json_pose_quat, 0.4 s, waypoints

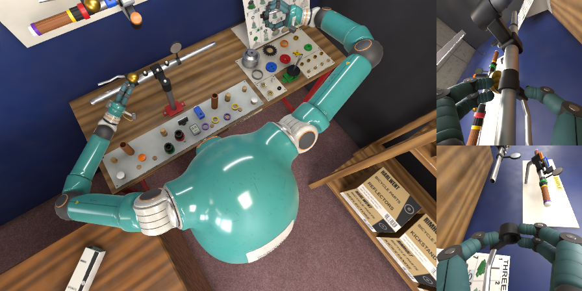R 516 -488 267, 66 74 -11, 3 12 99, 25, tips 0 -22 129, 12 21 130, -12 20 130. L 568 118 184, 41 -84 37, 63 -3 -78, 45, tips 0 32 130, 12 -31 131, -12 -31 131. Base. Camera -67 134 932, 28 -21 -94, -54 -84 3
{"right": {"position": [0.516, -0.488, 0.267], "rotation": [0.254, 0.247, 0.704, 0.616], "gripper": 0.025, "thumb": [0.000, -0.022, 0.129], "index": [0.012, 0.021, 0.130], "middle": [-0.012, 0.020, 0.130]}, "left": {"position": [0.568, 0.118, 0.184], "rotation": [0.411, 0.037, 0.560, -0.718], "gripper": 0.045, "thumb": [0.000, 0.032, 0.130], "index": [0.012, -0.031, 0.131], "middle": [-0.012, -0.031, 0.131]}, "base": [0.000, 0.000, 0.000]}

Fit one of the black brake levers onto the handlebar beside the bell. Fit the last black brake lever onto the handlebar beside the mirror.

{"right": {"position": [0.514, -0.491, 0.250], "rotation": [0.254, 0.257, 0.695, 0.621], "gripper": 0.010, "thumb": [0.000, -0.010, 0.123], "index": [0.012, 0.009, 0.125], "middle": [-0.012, 0.008, 0.125]}, "left": {"gripper": 0.046}, "base": [0.000, 0.000, 0.001]}
